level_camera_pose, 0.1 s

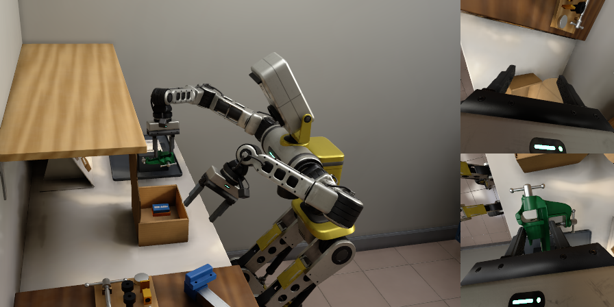R -188 836 1737, 6 99 -16, -94 0 -34, 47. L -32 780 1271, -60 79 -15, -76 -62 -20, 85. Base. Camera 1779, 3 43 90, 100 -7 0
R453709684506599484406500466047 L492695568440579485424438480085 B500500500

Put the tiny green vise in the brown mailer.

R455708671506599484406500467039
